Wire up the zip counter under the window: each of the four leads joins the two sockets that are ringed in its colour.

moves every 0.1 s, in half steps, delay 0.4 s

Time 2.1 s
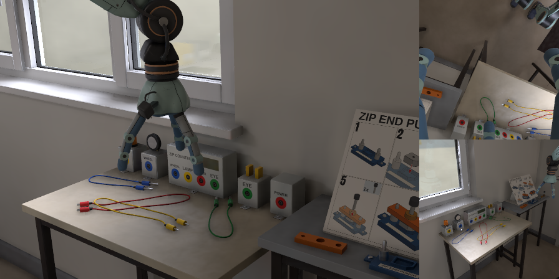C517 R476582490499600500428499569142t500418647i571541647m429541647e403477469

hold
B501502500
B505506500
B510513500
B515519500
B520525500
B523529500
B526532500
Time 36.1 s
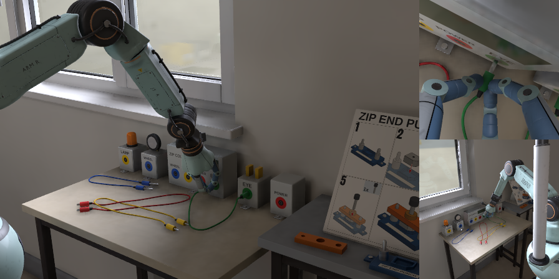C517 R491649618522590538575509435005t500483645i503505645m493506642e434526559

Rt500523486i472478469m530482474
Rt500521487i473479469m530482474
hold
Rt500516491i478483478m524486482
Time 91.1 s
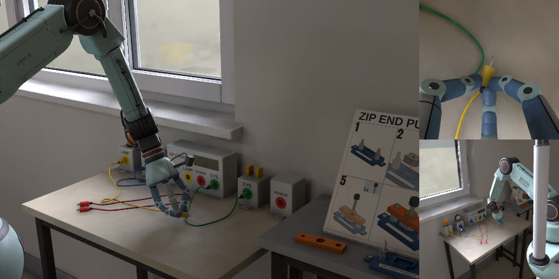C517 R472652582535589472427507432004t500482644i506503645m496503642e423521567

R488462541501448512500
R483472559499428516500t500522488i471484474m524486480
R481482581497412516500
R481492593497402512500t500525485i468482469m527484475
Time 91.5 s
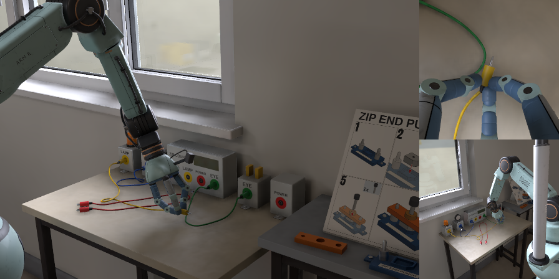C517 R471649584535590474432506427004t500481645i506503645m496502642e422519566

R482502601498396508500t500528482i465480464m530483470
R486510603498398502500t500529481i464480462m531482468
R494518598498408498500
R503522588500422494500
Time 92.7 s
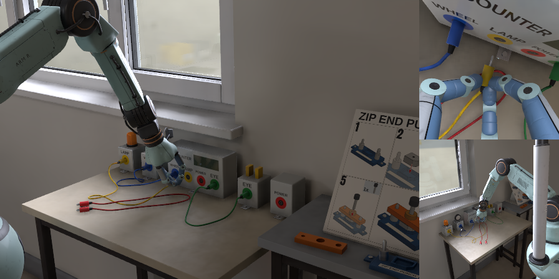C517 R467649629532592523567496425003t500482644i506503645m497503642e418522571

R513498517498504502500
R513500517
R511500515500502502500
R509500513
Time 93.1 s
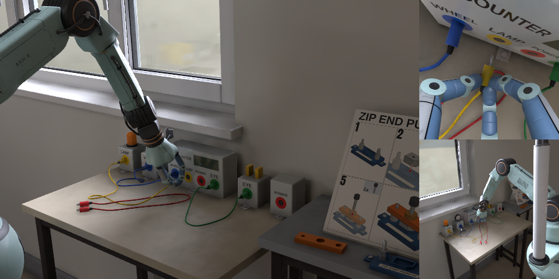C517 R467649629532592524566497425004t500482644i507503646m497503643e418522571

R509500513
R513500515
R517500519
R519502523t500523487i469482471m525485477
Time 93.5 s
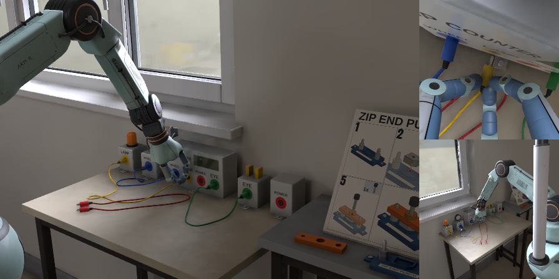C517 R470649633531592522565497424004t500482644i507503646m497503643e419524572

R515502521t500526484i466481466m529483472
R513500519t500529481i465479461m532481467
Rt500528482
hold
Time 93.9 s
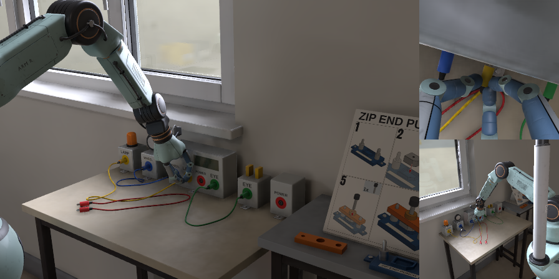C517 R472649635531593522565496424004t500482644i506504645m496503643e420527573

hold
R508502508t500525485i468480467m529483472
R504500504t500514494i483489485m514491489
R502500502t500501501i505502498m493503501
R500500500t500495503i513507501m485508504
hold
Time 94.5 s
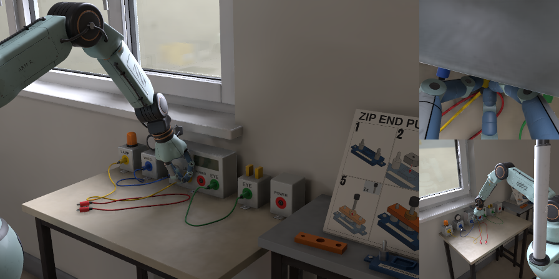C517 R473649636531593522565496424003t500483644i505504645m496503643e420528574

R498502498t500495502i511505503m487506504
R498500498t500498501i509504502m494503501
R498498498i508503501m498501500
R496492494t500501500i508502502
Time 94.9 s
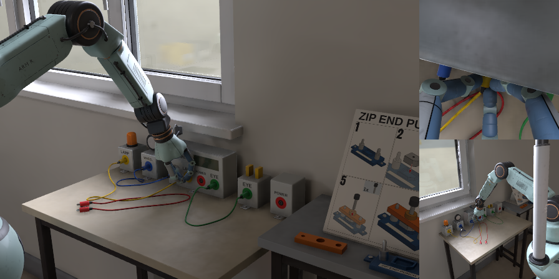C517 R473649636531592523565497424010t500481645i509506644m492506643e420527574

R491484489500498500500i507502501
R481480483498492498500i505501501
R469482478496482496500i499499500
R457482476494466492500i497499500
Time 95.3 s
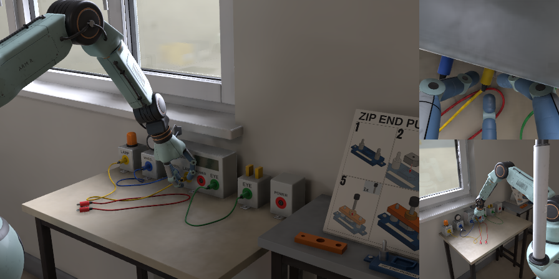C517 R472649636531592522565497424028t500477647i517511646m480512647e420527573

R449486475495452490500i496498499
R451490479496450492500
R457494482498454494500
R461496486498458496500i499500500
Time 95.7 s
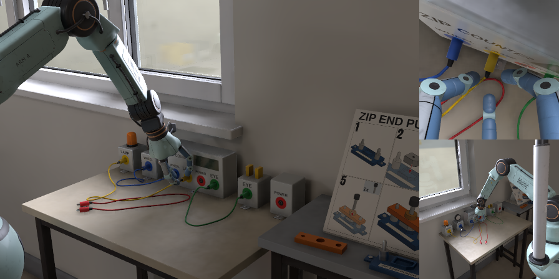C517 R468645632531592524569495428031t500478647i523513647m480511647e418521571

R461500486498464498500
R465502488500470500500
R469502488502472500500
R473500490502474500500
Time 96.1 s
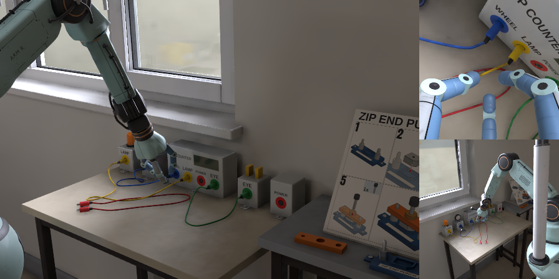C517 R458642628528591532589488457029t500478647i520511646m480511647e415513568

R474500493500474500500
R467502490502466500500
R451502487502450504500
R439502486504436506500
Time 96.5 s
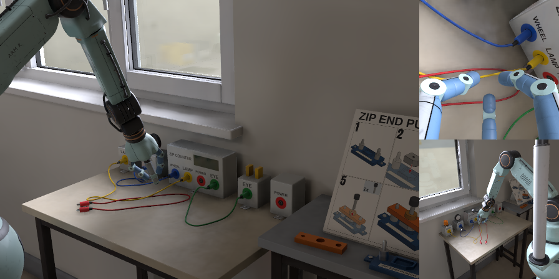C517 R450642626520591538597487480028t500478647i519511647m480511647e414510566

R433506484504430508500
R433506486501428510500
R435508486499428510500
R437508488499426510500
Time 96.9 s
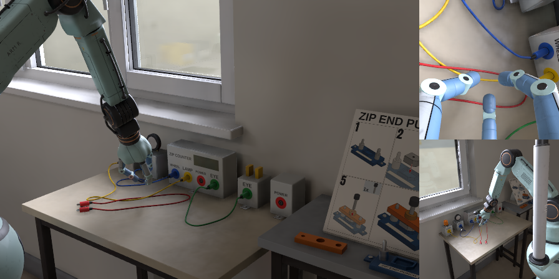C517 R442642624509590543599487507028t500478647i519511647m480511647e414508564

R436510492497422510500
R438512494494420508500
R442514495490418505500
R448516497490420501500
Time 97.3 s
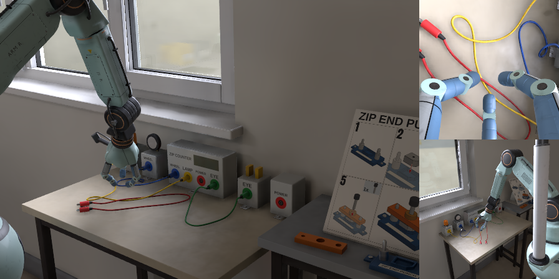C517 R427643620481589541582492557028t500478647i519511647m481511647e416509563

R456516497490428499500
R466516498490444499500
R478518499490462499500
R488514499494478500500
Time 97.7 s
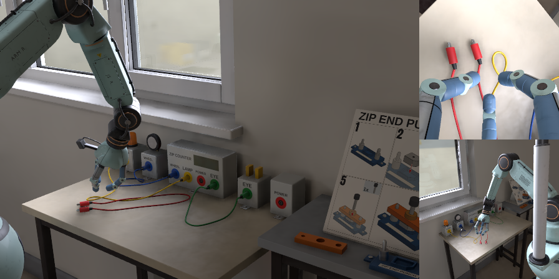C517 R412645617457589517536499593028t500478647i519511647m481511647e415515569

R494508500
hold
hold
hold
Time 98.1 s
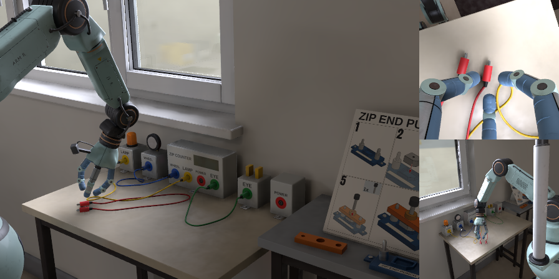C517 R405649616456589492494506600028t500478647i519511647m480511647e411522576

R492506506500484500500
R485514509500472500500
R488522507500478500500
R496524502
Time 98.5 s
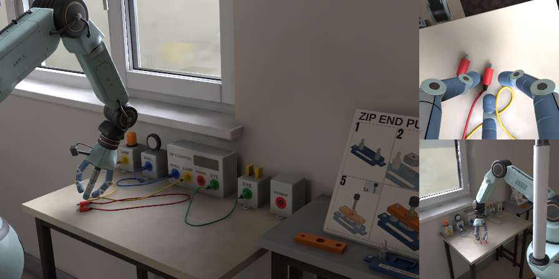C517 R404650616456589489490507599028t500478647i519511647m481511647e411523577

R500522500
R500522500
R500522500
R498526498t500506499i496497500m500499502
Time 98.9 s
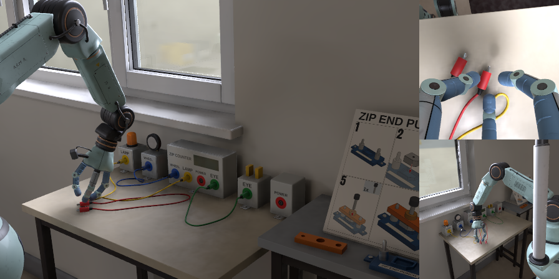C517 R402653617458589483476507597028t500478647i519511647m481511647e409527580

R496524496
Ri496497500m495500505
Rt500505500i495498500m495499504
R494518500t500505500i495498500m496499504
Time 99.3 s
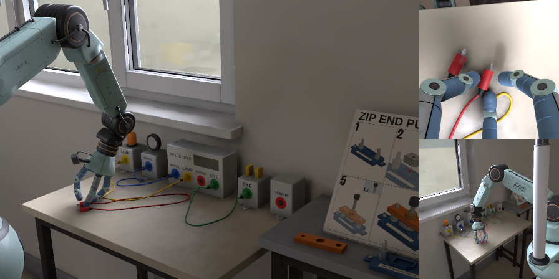C517 R403657617459590484476506597023t500478647i519511647m489509642e409529582

Ri495498500m492501504
R494520500t500501500i495497500
Ri495497500
R494518500i497498499
